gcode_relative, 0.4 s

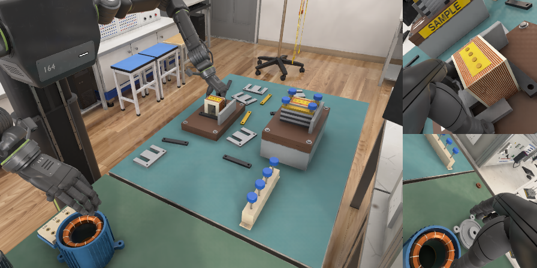R 452 -289 183, 0 0 -100, 93 37 0, 81, tips 13 -10 103, 18 89 104, 3 90 105, -11 90 102, -24 88 86. L 399 385 42, 0 -14 -99, -100 2 0, 40, tips 16 -3 105, 15 -73 106, 5 -38 53, -8 -36 47, -18 -35 43. Base. Camera 886 -479 617, -44 68 -58, 85 53 -3

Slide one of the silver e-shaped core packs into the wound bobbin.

T2 G91 G1 X0.0 Y0.0 Z0.0 A0.0 B0.0 C0.0 S46.8
T2 M100 (thumb) -0.3 25.5 0.8
T2 M100 (index) 0.1 -25.4 1.9
T2 M100 (middle) 0.0 0.5 2.0
T2 M100 (ring) 0.1 0.2 1.3
T2 M100 (little) -0.1 1.0 1.0
